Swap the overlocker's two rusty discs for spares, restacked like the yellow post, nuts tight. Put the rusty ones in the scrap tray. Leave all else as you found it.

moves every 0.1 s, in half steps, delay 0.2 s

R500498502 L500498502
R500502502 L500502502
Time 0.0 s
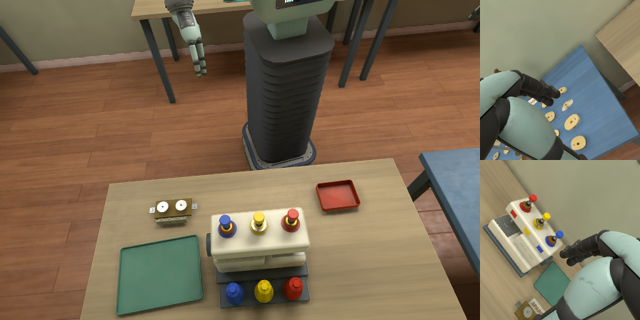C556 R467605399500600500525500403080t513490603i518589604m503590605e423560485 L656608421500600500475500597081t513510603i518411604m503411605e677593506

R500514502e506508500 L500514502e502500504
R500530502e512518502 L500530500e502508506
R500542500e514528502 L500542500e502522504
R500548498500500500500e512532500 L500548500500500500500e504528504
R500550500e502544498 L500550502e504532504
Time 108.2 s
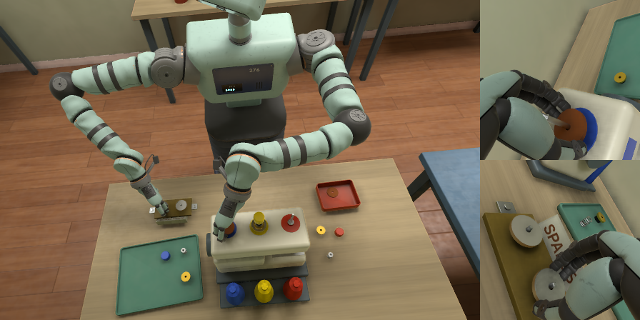C556 R418715349500600500555500416033t513516604i520563605m505562605e361632413 L480669312500600500545500589033t513484604i520438605m505438605e561630360

R502484502 L504482502
R502470504 L502470504t500493499
R502456504 L502460504
R508440500 L502454504t500492499
R518428492 L502454502m500505499
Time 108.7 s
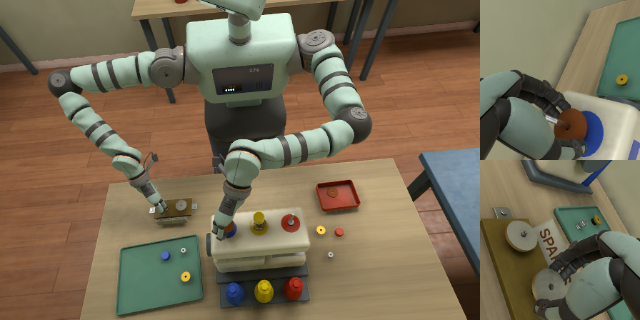C556 R418710349500600500555500416032t513517604i520562605m505561605e362627413 L480663312500600500545500590032t513483604i521438605m505439605e561627360

R532420484 L504448502500502500500
R546416476 L506444504500504500500t500491499
R554416470 L520444510500506500500
R560420468 L542448520500510500500
R564424466 L568460528498514500500t500490498i499505500
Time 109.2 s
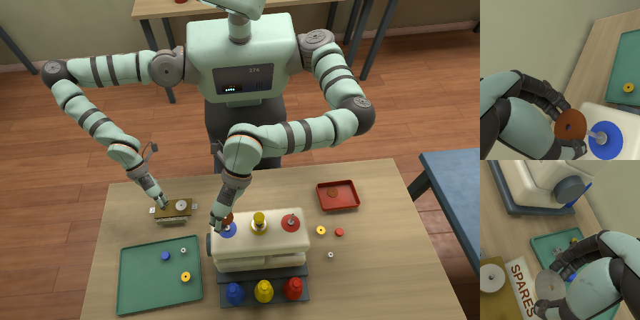C556 R428689343500600500555500416032t513517604i520562605m505561605e363621410 L482650313500600500547500588032t513483605i521438605m505439605e562620361

R564424464e524524432 L588478536500516500500t501489498
R566426464 L598496542502516500500i499506499e598522528
R568428464 L600510544502518500500
R568432462 L600522542502518500500
R568432460 L598526540500516500500
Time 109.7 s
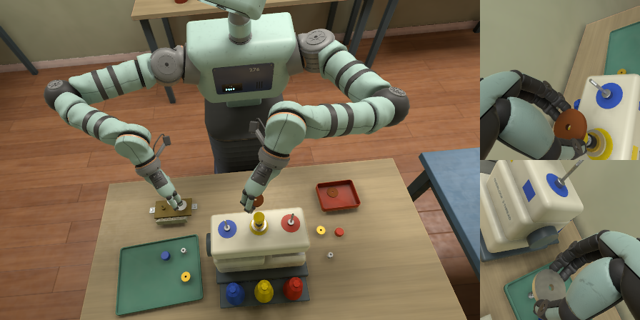C556 R445669333500600500555500416032t513517604i520562605m505561605e370627392 L505646323500600500560501580032t513483605i520439605m505439605e586622368

R570434462 L596532542500518498500
R572434462 L596538542502518498500
R572438460 L594542540502518500500
R574444458t502511498m500495499 L592546540502518500500
R570454460 L588552538502516500500
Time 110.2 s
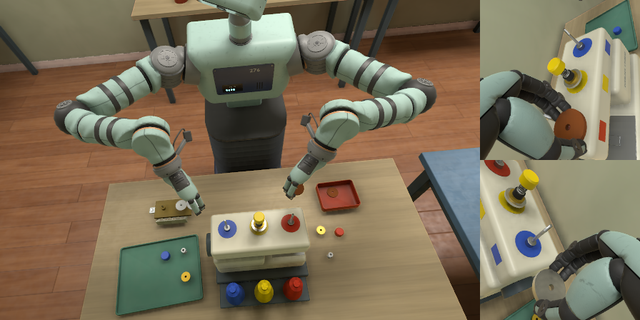C556 R465651322500600501555501417032t513517604i520562605m505561605e387625372 L531656333500600499572501569032t513483605i520439605m505439605e610630386

R564468464 L586556536502516500500
R548488474 L584558536502518498500
R526506486 L580560536500518498500
R508512494 L574564534500516498500
L570570532502516498500
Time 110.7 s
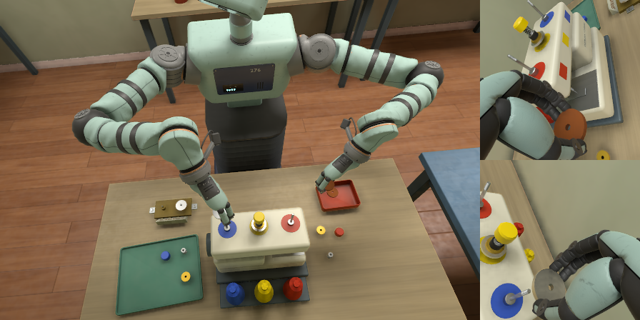C556 R480645313499600501555501417032t514517604i520562605m505561605e401622362 L553670342500600500582501558032t513483605i520439605m505439605e622633404

L564576530502518500500
R498498502 L558582526500518500500
L550586520500518498500
L536588516500518498500
Rt500511498m500496499 L522578512500514498500
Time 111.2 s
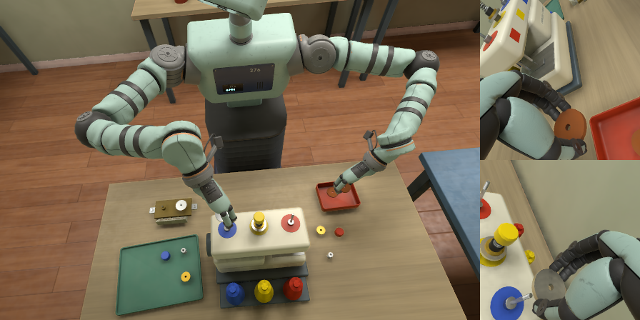C556 R481647312500600500555500416032t514517604i520562605m505561605e402623361 L571692350499600500590501544032t513483605i520439605m505439605e628636420

L508556508500508498500
L500530504500504498500
L498510502
hold
hold
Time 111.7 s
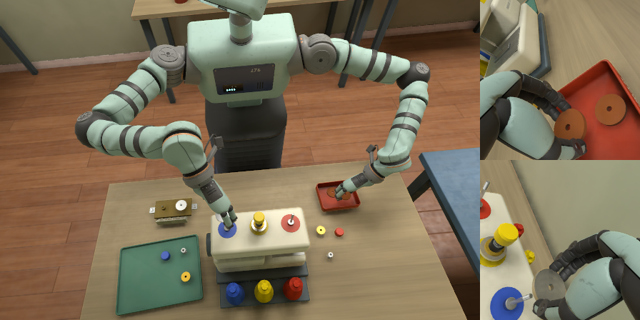C556 R481647312500600500555500416032t514517604i520562605m505561605e402623361 L576709351500600501594500535032t513483605i520439605m505439605e627647422

hold
hold
hold
R496498502 L496496502
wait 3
R498508502 L498510500
R500520502 L498524500
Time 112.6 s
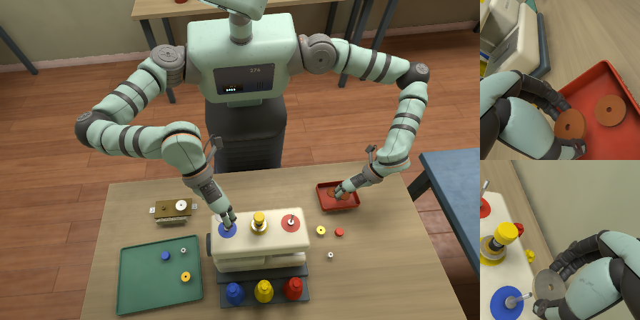C556 R480647312500600500555500416032t513517604i520562605m505561605e402623361 L575709351500600501594500535032t513483605i520439605m505439605e627647422

R500526502 L498532500
R498526500 L498532500
R498520500 L500526502498500500500
R498516502 L500518504
R498510504 L498506502
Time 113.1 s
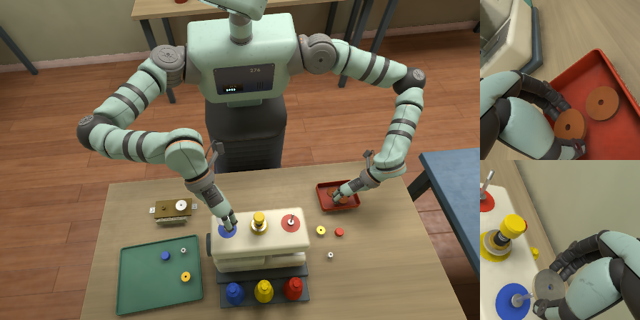C556 R480653312500600500555500416032t513517604i520562605m505561605e401626361 L575716351500600501594500535032t513483605i520439605m505439605e625652421

R498508504
L498496502
hold
hold
R498508502
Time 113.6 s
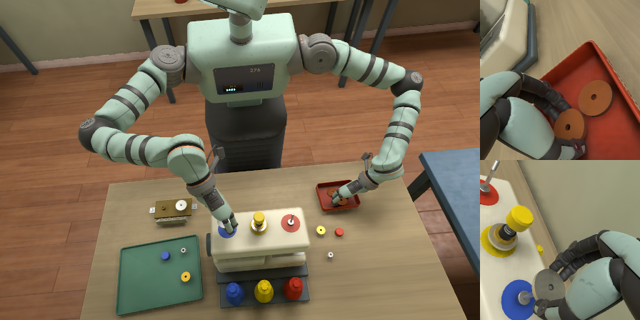C556 R480656312500600500555500416032t513517604i520562605m505561605e401629361 L575718351500600500594500535032t513483605i520439605m505439605e625654421

R498520502
R500526502
R500528502
R498532502
R498530502
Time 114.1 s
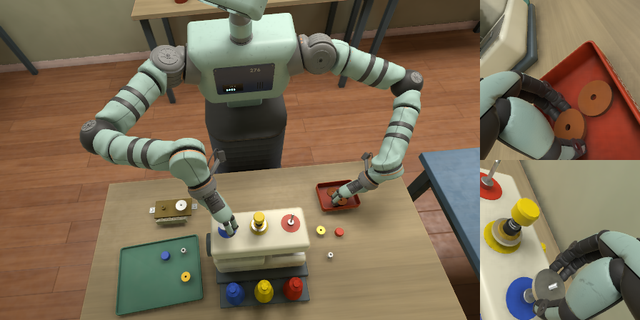C556 R481661312500600500555500416032t513517604i520562605m505561605e401631362 L575718351500600500594500535032t513483605i520439605m505439605e625654421

R498522504
R498514504
hold
hold
hold
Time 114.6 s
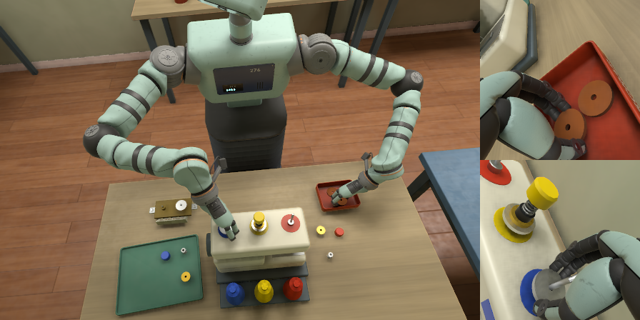C556 R480669312500600500555500416032t513517604i520562605m505561605e400636362 L575718351500600500594500535032t513483605i520439605m505439605e625654421

Rt500505499i500497499m500498499 Lt500495499i499503500m500503499
Rt500501500i500499500m500499500 Lt500499500i500501500m500501500
R498498502t500499500i500501500m500501500 Lt500501500i500499500m500499500
Rt500499500i500502500m500502500 Lt500501500i500498500m500498500
Rt500498500i500503500m500503500 Lt500502500i500497500m500497500
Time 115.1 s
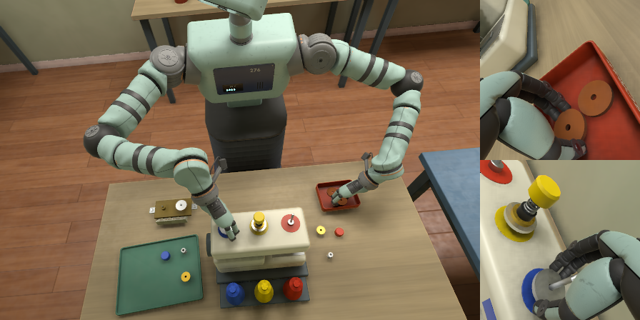C556 R480668312500600500555500416033t513516604i520562605m505561605e400636362 L575718351500600500594500535033t513484605i520438606m505439605e625654421

Rt500497500i500503500m500503500 Lt500503500i500497500m500497500
Rt500495500i500505500m500506500 Lt500505500i500495500m500495500
R498494502 L500494502
R498482502 L500482502
R500466502 L498466502
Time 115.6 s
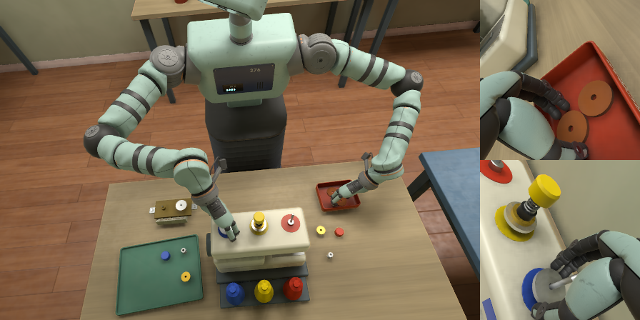C556 R480669312500600500555500416040t513512604i520566605m505565605e400636362 L575718351500600500594500535040t513487605i520434605m505435605e625654421

R500450502 L498448502500498500500
R498436502 L496436500500492500500
R494432504 L488430490500480500500
R490434508500498500500 L478430476500470500500
R480450516500496500500 L466442462500466500500
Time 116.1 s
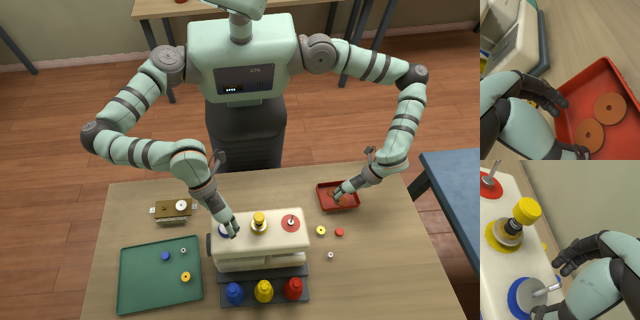C556 R481659312500600500555500416046t513510604i520569605m505569605e401630361 L575708351500600500593500538045t513490605i520432605m505432605e627647422

R466470528500494500500 L456456450500464500500
R448498542500494500500 L448474444500464500500
R436524554500494500500 L446492440500464500500
R432542558500492500500 L446510442498464502500
R432554558502490500500 L450526446498464502500
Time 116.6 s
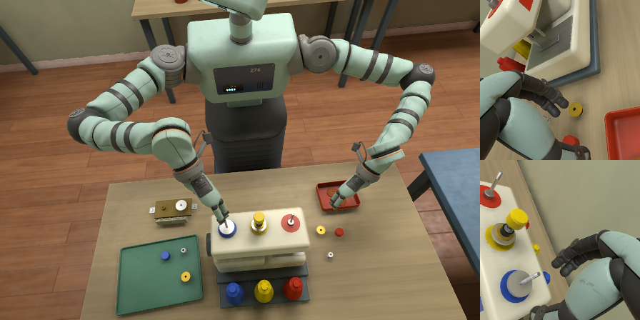C556 R473649318500600500558500419046t513510604i520569605m505569605e394624366 L565695339501600500576499565046t513490605i520432605m505432605e625643413

R436562556502492500500 L460542456498464500500
R440566554502492500500 L472554470500468500500
R444570552502490500500 L484550486500476500500
R446572550502492500500 L496538498498486498500
R448576548502492500500 L500520502498494498500
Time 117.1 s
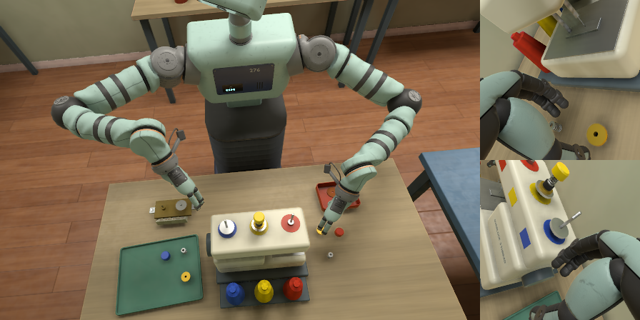C556 R455665333500600500564500423046t513510604i520569605m505569605e375629384 L554704325500600501551500586046t513490605i520432605m505432605e616655400

R450578544500492500500 L500506502500498500500
R454582540500492502500
R458584538502492502500
R466584532502492500500
R474582524500492500500
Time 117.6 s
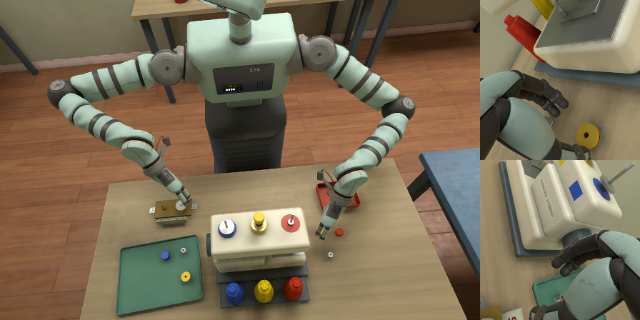C556 R441687345500600500570500429046t513510604i520569605m505569605e365630402 L553710325500600500545500589046t513490605i520432605m505432605e614659399

R484564514500494500500
R494542506500496500500
R500520504
hold
R500496502
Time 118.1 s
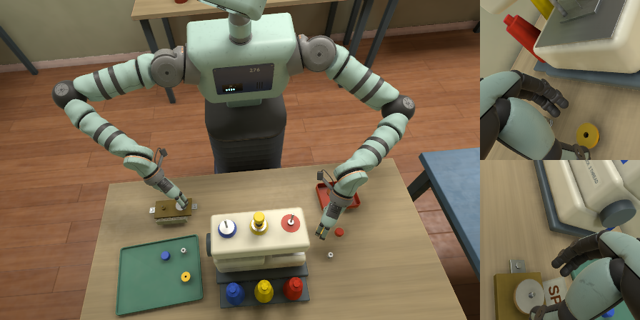C556 R435706350500600500575500433046t513510604i520569605m505569605e363636407 L553710325500600500545500589046t513490605i520432605m505432605e614659399

hold
hold
hold
R502496502 L502498502
hold
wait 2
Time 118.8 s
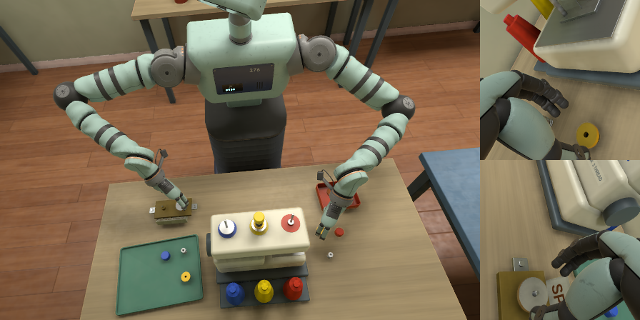C556 R435707350500600500575500434046t513510604i520569605m505569605e363637407 L553710325500600500545500589046t513490605i520432605m505432605e614659399

R500510502 L500508502t500498500i500501500m500501500
R500522502 L500520502t500494500i500502500m500503500
R498526500 L500528502t500496500
R498526500 L500528502m500501500
R500522502 L500522502t500494499i499504499m500503499
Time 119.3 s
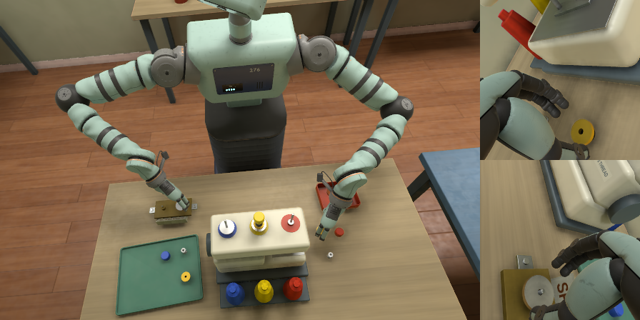C556 R435711350500600500575500434046t513510604i520569605m505569605e363640407 L553714325500600500545500589040t513486605i520433606m505434605e613662400

R500514502 L500512502t500499500i500501500m500501500
Lt500495499i500503499m500503499
L500498502t500502500i500501500m500500501
Li500501500
Lm500499500
Rt500504500i500497500m500497500
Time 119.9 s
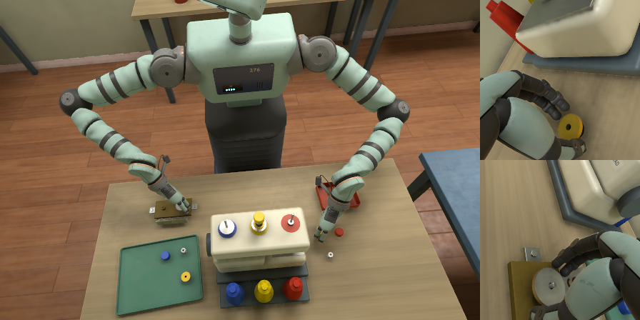C556 R435715350500600500575500434046t513510604i520569605m505569605e364643407 L553718325500600500545500589036t513484604i520436605m505436606e612664400

R502498502t500506500i500495500m500495500
Ri500495500
Rt499505500i500495500m500495500
Rt499504500i500495500m500495500
Ri500495500m500495500
Rt500501500i500499500m500499500
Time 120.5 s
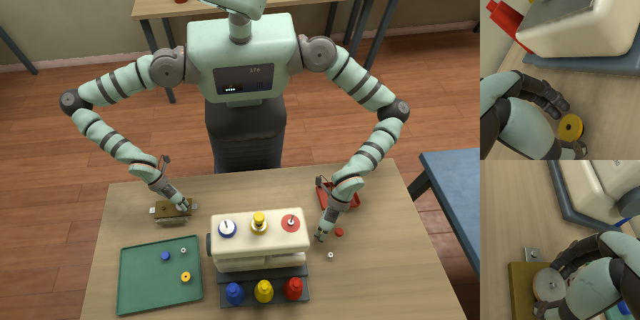C556 R435715350500600500575500434035t513515604i520563605m505563605e364643407 L553718325500600500545500589036t513485604i520436605m505436605e612664400

Rt501505499i499498499m500499499
Rt501510498i499497499m500497499
Rt501512498i499496499m500496499
Ri499494499m500495499
hold
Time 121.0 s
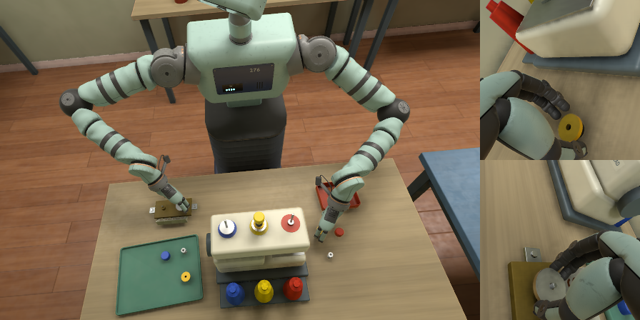C556 R435715350500600500575500434033t513517604i520562605m505562605e364643407 L553718325500600500545500589036t513485604i520436605m505436605e612664400

Rm500494498
hold
hold
hold
hold
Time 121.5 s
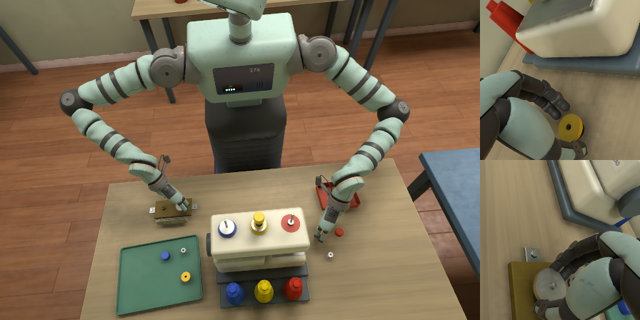C556 R435715350500600500575500434032t513517604i520562605m505562605e364643407 L553718325500600500545500589036t513485604i520436605m505436605e612664400

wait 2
R500488502
R500478502
R502464502t500507499i500496500m500497500
R502450502
R508430500500502500500
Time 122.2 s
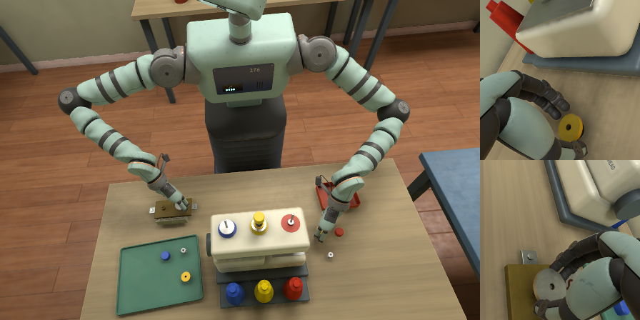C556 R435712350500600500575500434032t513517604i520561605m505562605e364641407 L553718325500600500545500589036t513485604i520436605m505436605e612664400

R518416494500504500500m500496499
R532412488500506500500t501509499
R546412484500506500500t501510498i499495499m500495498
R558416480500506500500t501511498m500494498
R562420476500506500500
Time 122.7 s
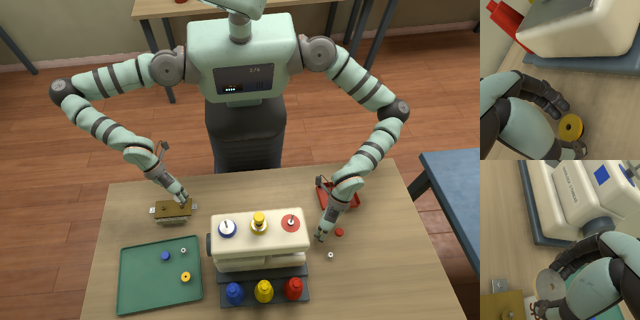C556 R440692348500600500572500431032t512517604i520562606m506562605e364631405 L553718325500600500545500589036t513485604i520436605m505436605e612664400

R566426474500506500500
R572430472498506500500
R574432472498506500500
R576434472500506498500
R578438470500506498500
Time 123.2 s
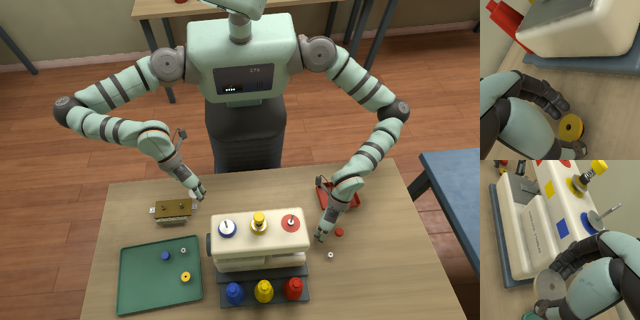C556 R459672340499600500568501427032t513517604i520561606m506562605e373633387 L553718325500600500545500589036t513485604i520436605m505436605e612664400

R580442470498506500500
R580444470498506500500
R582446470498506498500
R582450470498506498500
R584452468498506500500
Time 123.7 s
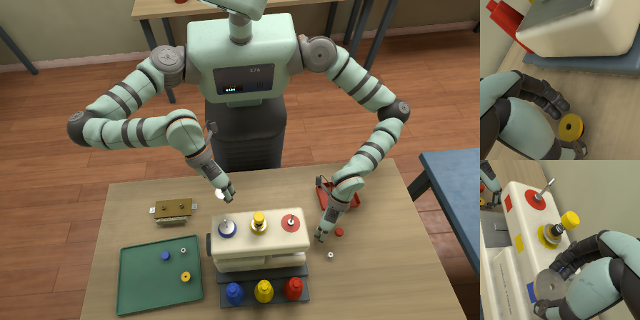C556 R481656331499600501564501423032t513517604i520561606m506562605e392628367 L553718325500600500545500589036t513485604i520436605m505436605e612664400

R584456466500506500500
R586460466500506498500
R588466466498506498500
R588474466498506498500
R578490468498506498500
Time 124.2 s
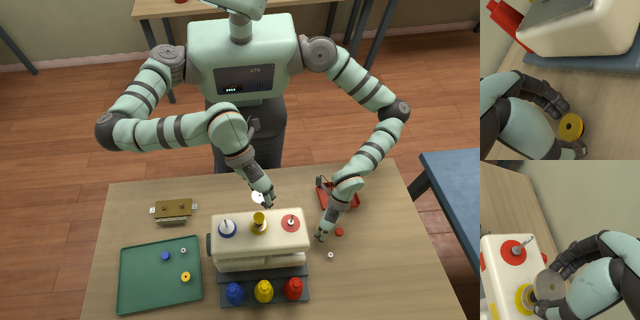C556 R507644321499600501559502419032t513517604i520561606m506562605e423618355 L553718325500600500545500589036t513485604i520436605m505436605e612664400

R564506474498506498500
R538518484
R516524492498502498500
R502516496t502509499m499496499
Rt501507499i500497499
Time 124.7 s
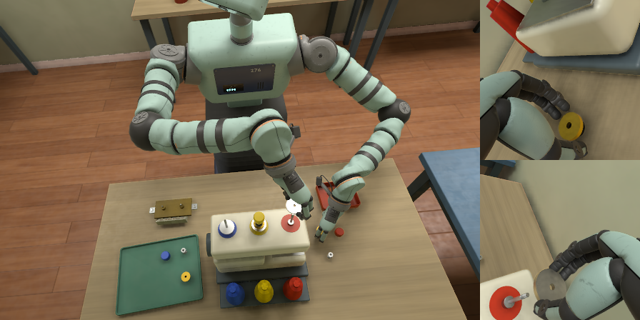C556 R523645315499600501555501417032t513517604i520561606m506562605e439617354 L553718325500600500545500589036t513485604i520436605m505436605e612664400

hold
hold
hold
hold
R494498504
hold
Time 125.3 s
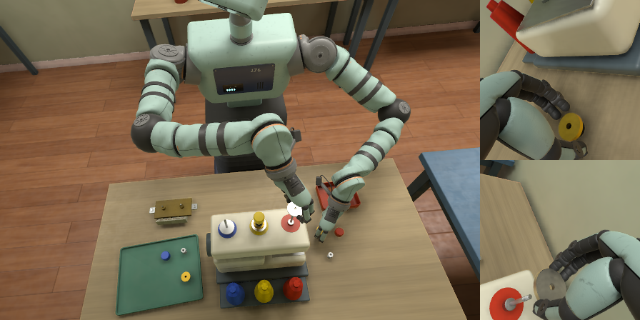C556 R523647315500600500555501416032t513517604i520561605m505562605e440619353 L553718325500600500545500589036t513485604i520436605m505436605e612664400

hold
hold
R498508502
R498520502
R498526502
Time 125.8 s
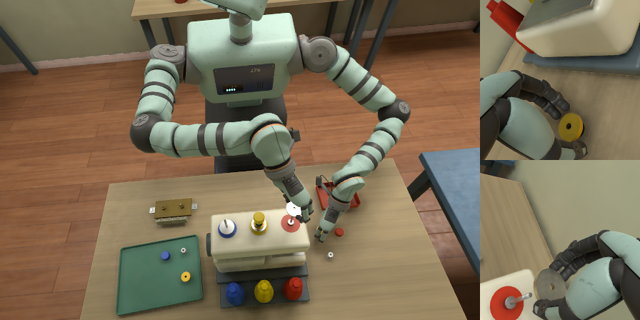C556 R522647315500600500555500416032t513517604i520561605m505562605e439620353 L553718325500600500545500589036t513485604i520436605m505436605e612664400

R498526502
R498520504
R498514504
R498510504
R498508502
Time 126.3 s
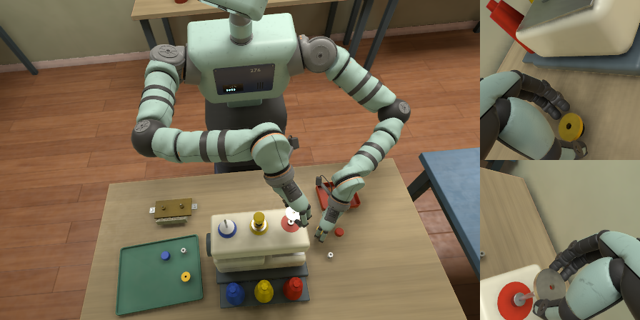C556 R523654315500600500555501416032t513517604i520561605m505562605e438623353 L553718325500600500545500589036t513485604i520436605m505436605e612664400

hold
hold
hold
R496508502
R496520504
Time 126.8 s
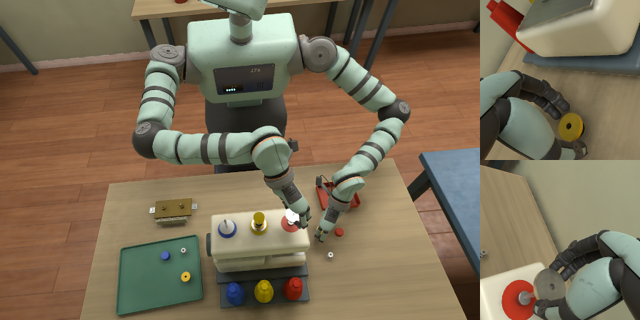C556 R523656315500600500555501417032t513517604i520561605m505562605e438625353 L553718325500600500545500589036t513485604i520436605m505436605e612664400

R498528504
R498530502t499507499m501497500
R498530502
R498528502
R498522502
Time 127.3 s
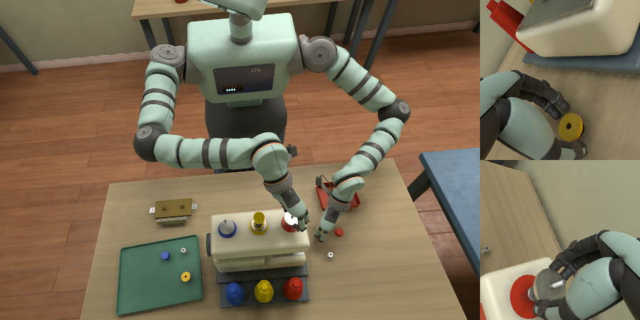C556 R522664315500600501555501417032t513517604i520562605m505562605e438630353 L553718325500600500545500589036t513485604i520436605m505436605e612664400

R498514502
hold
hold
hold
R498498502t501504499i499498500m500498499
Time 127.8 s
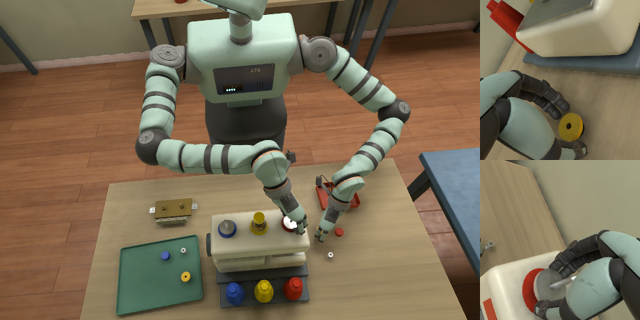C556 R523668315500600500555500417032t512516604i521561605m506562606e437632353 L553718325500600500545500589036t513485604i520436605m505436605e612664400

Rt501500500i500499500m500499500
Rt500499500i500501500m500501500
Rt500498500i500502500m500502500
Rt500498500i500503500m500503500
Rt500497500i500503500m500503500
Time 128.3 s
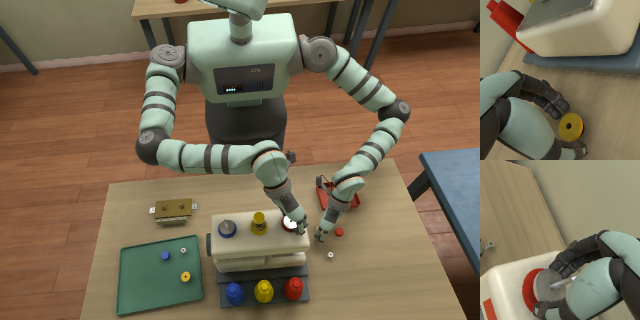C556 R523669315500600500555500416034t512515604i521562605m506562606e437632353 L553718325500600500545500589036t513485604i520436605m505436605e612664400

Rt500495500i500505500m500506500
R496494502t500496500m500504500
R496480502
R498464504
R498448504t501500500
R498438502
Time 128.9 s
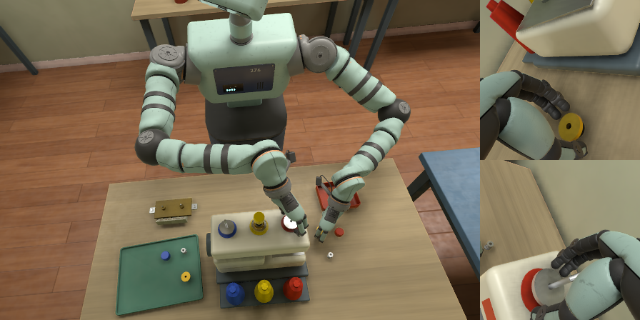C556 R522666315500600500555501417046t512510604i520568605m506569606e438630353 L553718325500600500545500589036t513485604i520436605m505436605e612664400

R494432500
R484434498
R460444490
R432454482
R412468478
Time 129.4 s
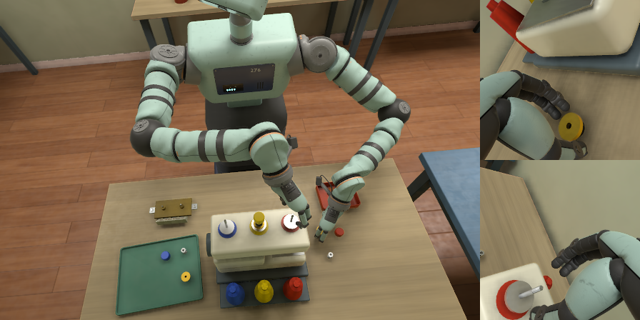C556 R521651314500600500555500416046t513510604i520568605m506569606e437622353 L553718325500600500545500589036t513485604i520436605m505436605e612664400

R400484474
R398498472
R398510472
R400520474
R402528474
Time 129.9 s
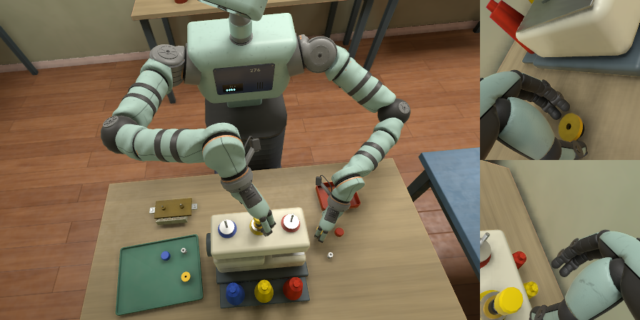C556 R495646306500600500555500417046t513510604i520568605m506569606e415622356 L553718325500600500545500589036t513485604i520436605m505436605e612664400

R406536474
R408544474
R414552476
R420562478
R426568482
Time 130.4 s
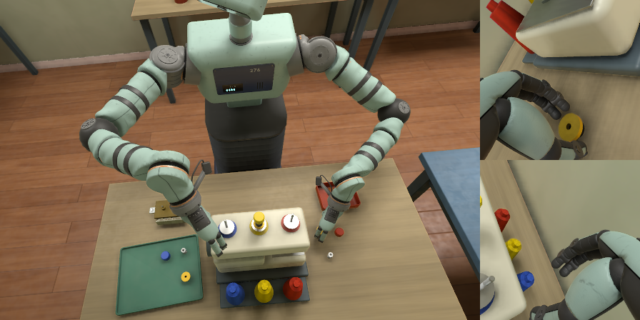C556 R471654299500600500555500417046t513510604i520568605m506569606e401629362 L553718325500600500545500589036t513485604i520436605m505436605e612664400

R434576484
R444582486
R452588488
R460594490
R470598494
